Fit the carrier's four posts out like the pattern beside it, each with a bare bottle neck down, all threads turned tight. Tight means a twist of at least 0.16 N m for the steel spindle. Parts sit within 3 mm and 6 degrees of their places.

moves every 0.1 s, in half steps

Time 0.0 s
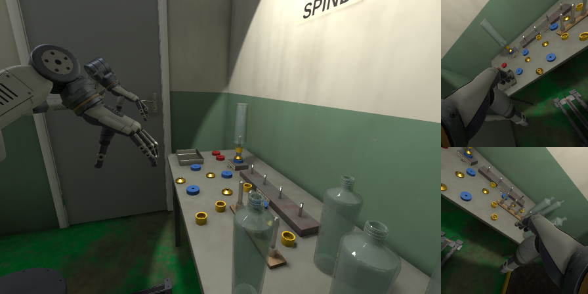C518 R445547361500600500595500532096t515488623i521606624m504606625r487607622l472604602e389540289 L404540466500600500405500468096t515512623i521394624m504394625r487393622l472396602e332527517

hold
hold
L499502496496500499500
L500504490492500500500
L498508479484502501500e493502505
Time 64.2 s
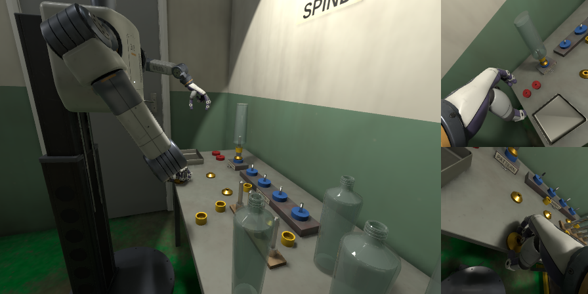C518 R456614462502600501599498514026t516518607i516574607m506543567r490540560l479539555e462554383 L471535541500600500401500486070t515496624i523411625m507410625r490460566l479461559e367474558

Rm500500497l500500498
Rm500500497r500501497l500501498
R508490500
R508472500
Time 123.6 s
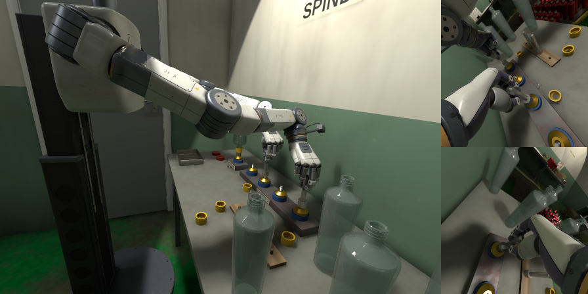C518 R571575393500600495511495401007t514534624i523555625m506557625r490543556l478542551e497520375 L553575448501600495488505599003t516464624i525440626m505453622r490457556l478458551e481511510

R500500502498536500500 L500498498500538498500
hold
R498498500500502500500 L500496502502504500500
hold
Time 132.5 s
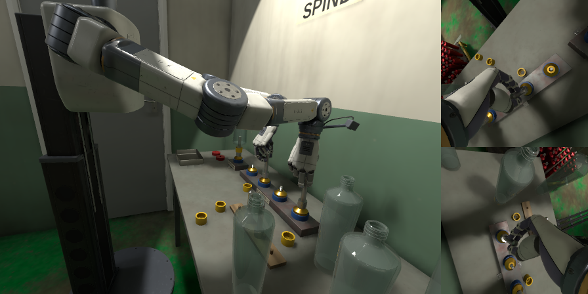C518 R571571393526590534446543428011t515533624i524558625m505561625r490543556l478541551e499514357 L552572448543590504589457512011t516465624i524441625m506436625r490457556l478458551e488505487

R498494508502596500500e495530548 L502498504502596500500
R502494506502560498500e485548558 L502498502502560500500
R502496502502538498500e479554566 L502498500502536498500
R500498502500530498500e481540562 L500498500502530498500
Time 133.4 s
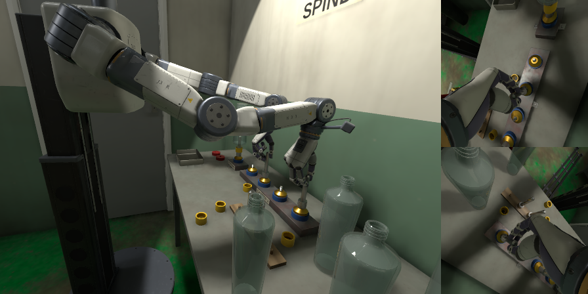C518 R570571393538590519419543459011t515533624i524559626m506561626r490543556l478541551e496523372 L552572448540590485585457471011t514465624i524442625m507436625r490457556l478458551e488503488

R502498500500490498500t501506498i499495498m500496498 L500498498500490498500t499494498i500502499m500505498
R502498498500474498500t500499500i500501500m500501500 L500498496500474498500t500501500i500499500m500499500
R504498496502446498500t500497500i500503500m500503500 L500498494500446498500t500502500i500498500m500498500
R504498494502418498500t500495500i499504500m500505500 L498498492500418498500t500503500i500497500m500497500
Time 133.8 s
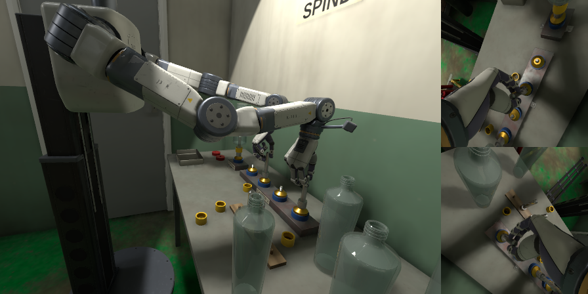C518 R571571393535590525427543447015t515532624i524561626m505562626r490543556l478541551e495523371 L553572448543590492589457485014t514466624i524440625m507434625r490457556l478458551e488503487

R506500494500394500500t500496500 L498500492500394500500
R506502496500380500500t500498500 L502502490500380500500t500502500m500499500e498504492
R508502498500374500500i500504500r500499502l500499501 L504502492500374500500m500502500e500502498
R508500498500370500500i500503500m501500500r500498504l500499503 L506500494500370500500
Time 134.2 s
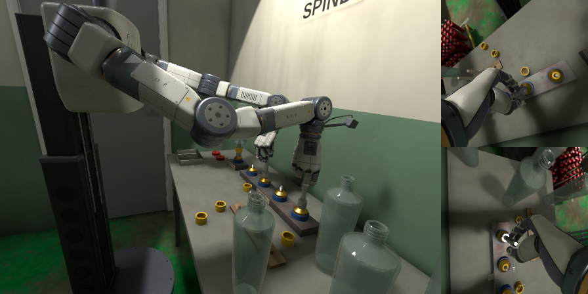C518 R571571393509590542481543412022t515528624i524564626m505566626r490543556l478541551e495524364 L552572447537590523576456548019t514469624i524437625m507433625r490457556l478458551e488504485

R508500500500368500500r500497505 L506500496500370500500
R508500502500368500500r500499506l501499506 L508500498500368500500i499501500
R508500504500368500500t500499501i500499500l500500504 L508500498500368500500
R506500506500368500500r500500502l500500503 L510500500500368498500e499502528
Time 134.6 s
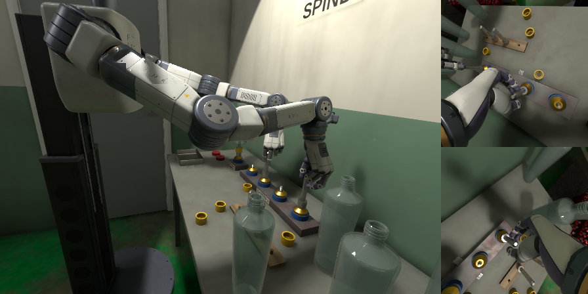C518 R571571393474590535553543427023t515528624i524566626m506566626r490541563l478540557e495522358 L552572447508590543516456589018t514469624i524437625m507434625r490457556l478458551e487506488

R506500508500368500500r500500502l500500502 L510500502500368498500
R502500506500370500500r500500502 L508500504500370500500
R502500508500370500500r500500502 L506502504500368500500
R500500508502370500500r500500502l501500501 L506500506500370500500
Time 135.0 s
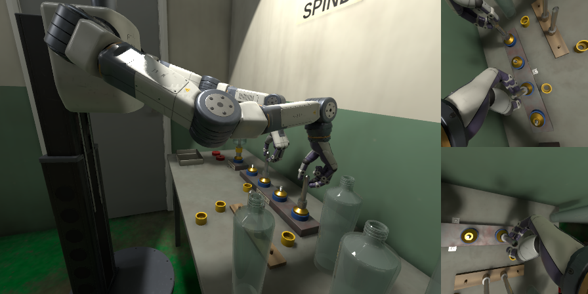C518 R571571393456590504590544491023t515527625i524565626m506566626r490541565l478540558e496519356 L553572447473590535444456570018t514469624i524437625m507434625r490457556l478458551e486507493

R498500508502368500500e512478504 L506500508500368500500i500501499e496500526
R496500508500370500500 L504500508500370500500i500501499e498498520
R496498508500368498500l500499501 L502500508500368500500e498500514
R494500506500370498500 L500500506500368500500e496506508
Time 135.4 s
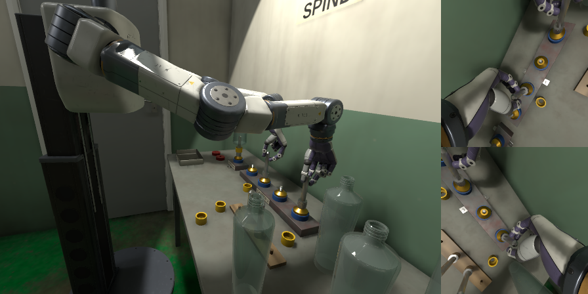C518 R571571393468590470566544561023t515527625i524565626m506566626r490541566l479540559e498515357 L553572448456590503410456505018t514469624i524438624m507434625r490457556l478458551e486507497

R494500504502368500500 L498500506500368500500
R492500502500370500500 L496500506500368500500i500500501
R492500500500368500500 L496500506500368500500
R492500498500368500500 L494500506500368500500e500510484
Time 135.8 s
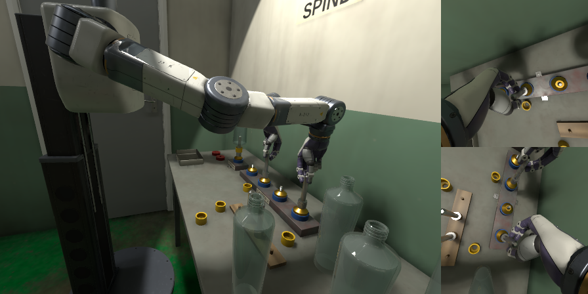C518 R571571393501590456498544590023t515527625i524565626m506566626r490541566l479539560e500512361 L553572448469590469437456436018t514470624i524438625m507434625r490457556l478458551e485509497

R492500496500368500500 L494500504500368500500
R494500496500368500500 L492500502500370500500t501499500
R494500494500368500500 L492502500500368502500
R496500494500370502500 L492500498500370502500e501510466
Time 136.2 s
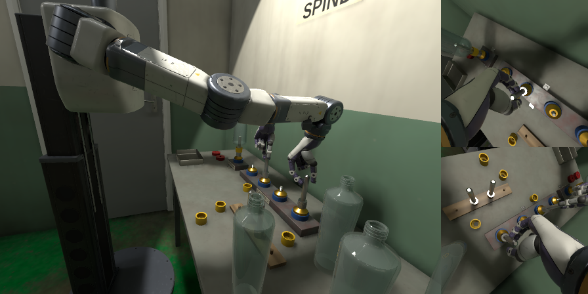C518 R571571393534590472431544558023t515527625i524565626m506566626r490541566l479539560e501511363 L552572448503590456506456410018t514469624i524438625m507434625r490457556l478458551e485512493

R496500494500392502500 L494500498500390502500t500501500i500498500e501506470
R498500496500424502500 L494500498502424500500r500501502l500501501
R500500496500452500500 L496500500500452500500i500498500
R500500498500464500500 L498500500500464500500t500501500i500498500r500500503l501502504
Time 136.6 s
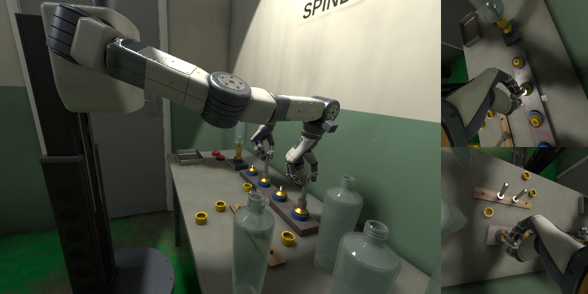C518 R571571393543590493411543515023t515527625i524565626m506566626r490541566l479539560e501510363 L552572448524590464552456426019t514470624i524437625m507434625r490458556l478458551e484513489

R500500498500466500500 L500500498500466500500t500502500r500501503l501501503
R500500498500466500500 L500498494500466500500r500501507l501501506e490522474
R500500496500466500500 L500498496500466498500i500499500e479548458
R500500496500464500500 L498500498500464500500l500501504e469562435
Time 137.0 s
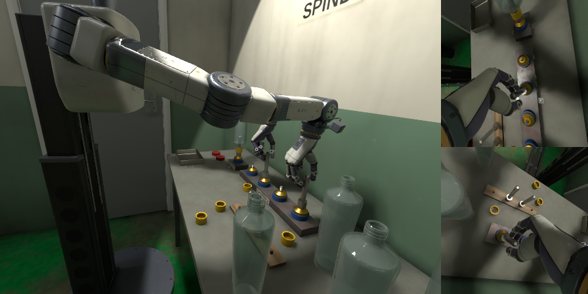C518 R571571393543590504410543492023t515527625i524565626m506566626r490541566l479539560e501510361 L553571447533590471568456442022t514472624i524435625m507434625r490459563l479460557e483517484

R500500496500460500500 L500500500500460500500r500500502e465554417
R502500498500456500500 L500500498500456500500t501500501e468538401
R502500498500464500500 L498504498502462500500e474520416
R500500498500478500500 L496504498502478500500m499501500
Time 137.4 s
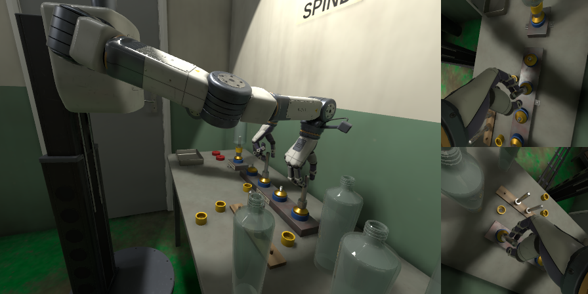C518 R571571393541590515416544469023t515527625i524565626m506566626r490541566l479539560e501509360 L553572447539590480581456461023t515472624i524434625m507434625r490459565l478461559e477525468

hold
Lr500500501
R500500502 Ll501500501
Rt500507500i500493500m500494500 Lt500494500i500504500m500505500
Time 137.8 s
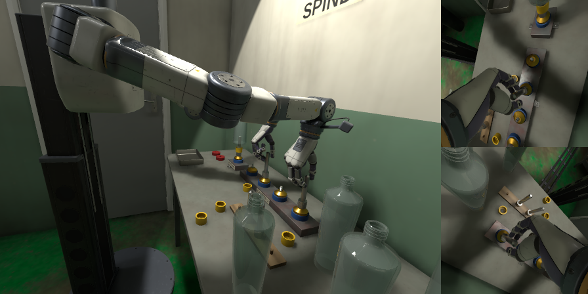C518 R571571393540590517417544466023t515527625i524565626m506566626r490541566l479539560e501509359 L552572448539590482582456464022t515472625i524434625m506434625r490460566l478461559e477526466

hold
Rt500507499i500493499m500494499 Lt500494500i500504500m501505500
Rt500502499i500497499m500498499 Lt500494499i500505500m500500499
Rt500508497i499495498m500495497r500500499l500500499 Lt500498499i500501500m500502499
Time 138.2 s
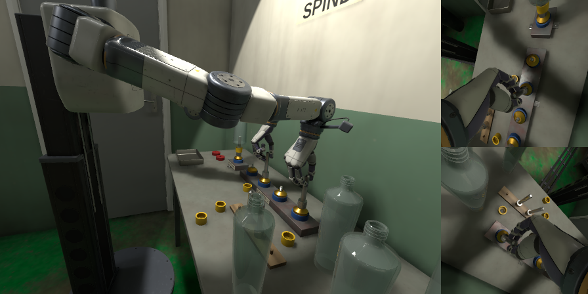C518 R570571393540590516417543466014t515532625i524560626m506562626r490541566l479539560e501509359 L552572448540590482582456464014t515467625i524438626m506437626r490459566l479461560e477526466

Rt501515496i499493498m500492497r500500497l501500497 Lt500492498i499503499m500505498r500500499l500500499
Rt502519494i498490497m499490496 Lt501488496i499505498m500508497r500500497l500500497
Rr500500497 Ll501500497
R500500500500506500500m499489495r500500497l501501497 L502500502500506500500m500509497r500500497
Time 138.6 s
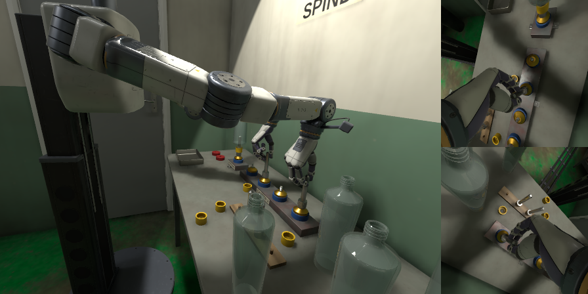C518 R571571393540590516416543466012t515534624i524559626m506563626r490540563l479539557e501509360 L552572448539590482583457464012t515465624i524439625m506436626r490459564l479461557e477525466

R500500504500534500500t502517494i498492497 L502500502500532498500t501487496i499506498r500500497l501499497e504504524
R500500506500568498500r500500497 L504500504500566498500t501485495m500510496e507502552
R500500508500602498500r500500497l500500498 L508498506500602498500t500484494i498507497m500511495r500500497e515494582
R502500510500622498500 L510498506500624498500r500500497l500500498e522478598
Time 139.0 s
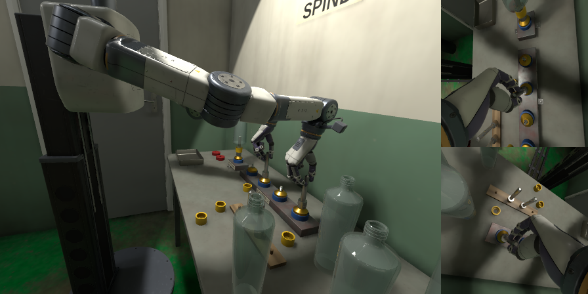C518 R571571393543590501410543498012t515534624i524558625m505562626r490540560l479540554e501510362 L552572447530590470565457437012t517465624i524439625m506436626r490460561l479460555e478525474

R504500510500634498500r500501497l500500498 L510500506498636498500m500510496l500500498e526462604
R506500510500636498500 L510500506498638500500t499485495i499508498r500499497l500500498e520460586
R508500508500636498500e498504494 L510500504498636500500e513468562
R508500506500634498500r499501499l500501499e496506486 L512500500498636500500m500511496l500499499
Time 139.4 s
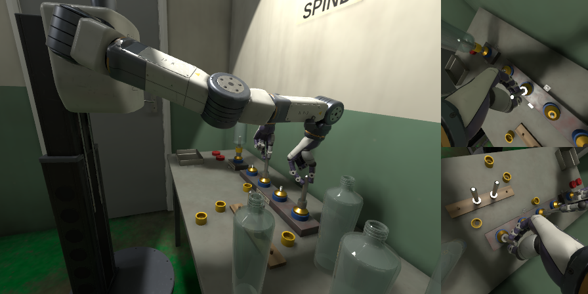C518 R571571393528590468440543567011t515534624i524559625m505562626r490541557l479540552e501510364 L552572447496590457495457410012t516465624i524439625m506437626r490459558l479460552e482518489

R510498504500636498500e494508478 L510500498498638498500
R510498502498636498500 L510500496498638498500t499484494r499499499l500499499
R510498500498636500500r500501499l500501499 L508500496498638498500
R510498498498636500500 L508498494498638500500
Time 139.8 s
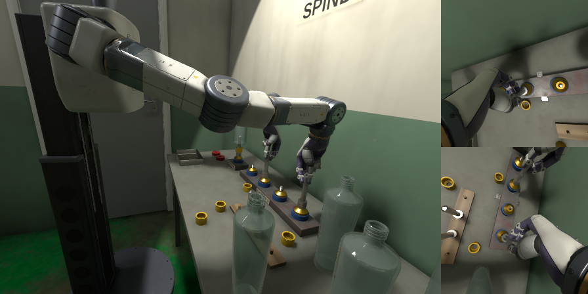C518 R571571393493590457513543589012t515534624i524559625m505562626r490542557l478541552e500512361 L552572448464590476427456447011t516466624i524440625m506438626r490458557l478459551e483516494

R510498496498636500500 L506498494498636500500
R508498494498636500500 L504498492498636500500
R506498492498638500500 L500498492498638500500e508482496
R506498492498638500500 L498498492498638500500e510480490
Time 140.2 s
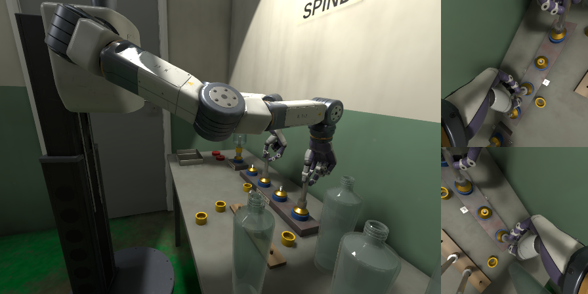C518 R571571393463590478577543548012t515534624i524559625m505563626r490542556l478542551e497516356 L552572447458590512413456522011t517466624i524440625m506438626r490458556l478459551e484513494

R504498492498638500500 L498498494498638500500t497483494i499505498m500509496r500499499l500499500
R500498490498636502500 L496498494498636500500
R498498490500636502500 L494498496500636502500
R498498492500636502500e496510510 L494498498500636502500
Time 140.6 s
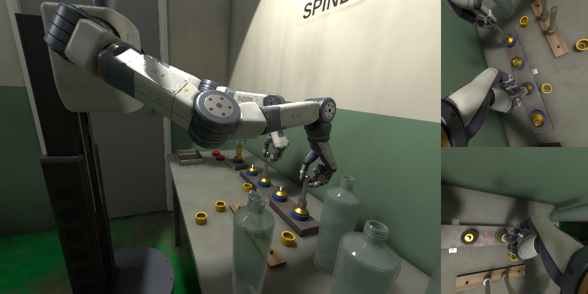C518 R571571393459590514586543471012t515534624i524559625m505562626r490542556l478542551e495520355 L552572448482590540460456581011t517465624i524440625m506438626r490457556l478458551e485511491

R496498492500638502500e498510516 L494498500500638502500
R494498494500638502500e500510524 L492498502500638502500
R492498496500636502500 L492498502500638500500t496485495i498507498e514470482
R492498498500636502500 L494498504502638500500e512464486
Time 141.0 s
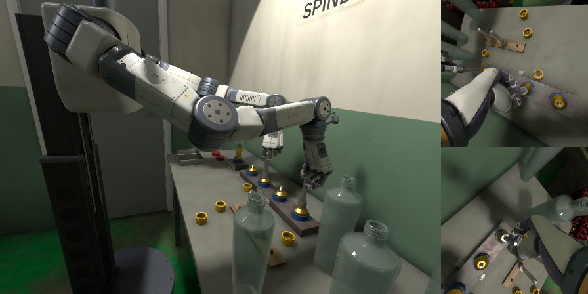C518 R571571393486590540532543415011t515534624i524559625m505562626r490542556l478542551e495523358 L552572447519590539538457582011t517465624i524439625m506438626r490457556l478458551e487508487

R492498500502634502500 L494498506502636500500
R492498502502634500500 L496498508502636500500
R492498504502636500500 L498498508502638500500e504488498
R492498506502632500500 L500498508502632500500e504486504
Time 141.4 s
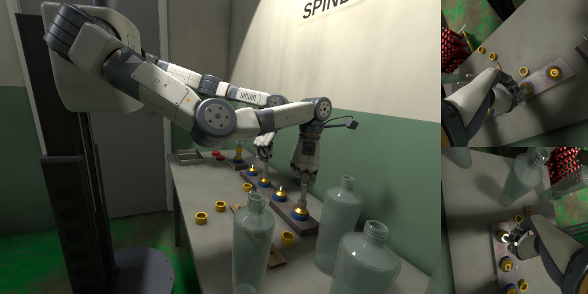C518 R571571393521590537456543421011t515534624i524559625m505562626r490542556l478542551e495524367 L552572448543590510587456524011t516464624i524439625m505437626r490457556l478458551e488505487

R494498506502610500500 L500498508502610500500t495485495e504486508
R496498504502582500500t501511497i499494498m501491496r500501499 L500498506502582500500
R498498504500546500500 L500498504502546500500
L500498502502520498500
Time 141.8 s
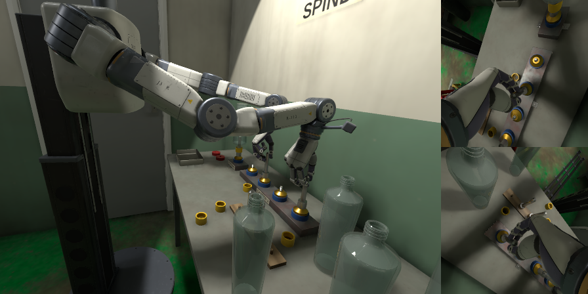C518 R571571393538591520420542458012t515534624i524559625m506562626r490543556l478542551e495523373 L552572448540590485586457473012t514465624i523439625m505437626r490457556l478458551e488503488

L500498500
hold
hold
Lt499485495m501511496
hold
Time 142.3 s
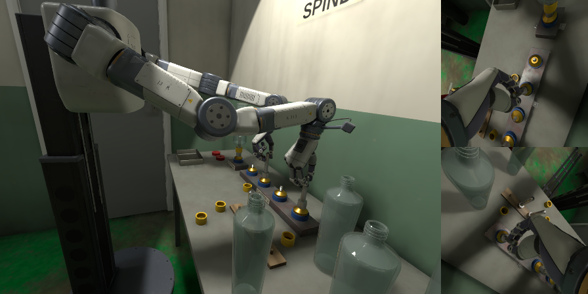C518 R571571393538591519419542459012t515534624i524559625m506563626r490543555l478542551e496523373 L552572448540590485585457471012t514465624i523440625m505437626r490457556l478458551e488503488

L500498502
hold
hold
R500498498502484498500t501506498i499497499m500495498 L500496502500484498500t499492498i499503499m500505498
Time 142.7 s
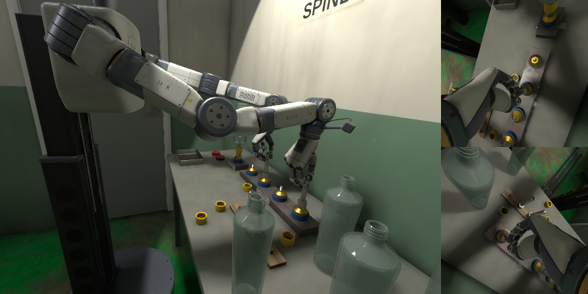C518 R571571393538591519419542459012t515534624i524559625m506563626r490543555l478542551e495523373 L552572448540590485586457471012t514465624i524439625m506437626r490457556l478458551e488503488

R502498498502464498500t501500500i500499500m500499500 L500496500500462498500t501500500i500500501m500501500
R504498496500432498500t500498500i500502500m500502500 L500498498502432498500t500502500i500498500m500498500
R504498494500408498500t499496500i500504500m500505500 L500498494502408498500t501504500i500496500m500496500
R506500494500386498500t499495500i500504500m500505500 L500500492500388498500t500504499i500496499m500496499
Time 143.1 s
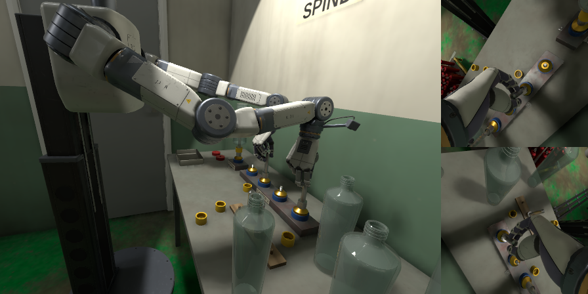C518 R571570393526590535446544428018t515531624i525562626m506566626r490543555l478542551e495524370 L552571448543590505589457512018t514468624i524437625m506433626r490457556l478458551e488504486

R506502496500378500500i500503500m500503500e497498452 L502502490500378498500t500503500i500497500e498504498
R508502498500370500500i500503500m500499500r500499502l500499501 L504502492500370500500t500503500i500499500m500501500r500501502l500501501e498502502
R508500500500368500500i499502500r500498506l501498505 L504500492500368500500t501503500m500502500r500502506l501502505
R508500502500368500500r500498505l500499504 L506498494498368500500t501502500
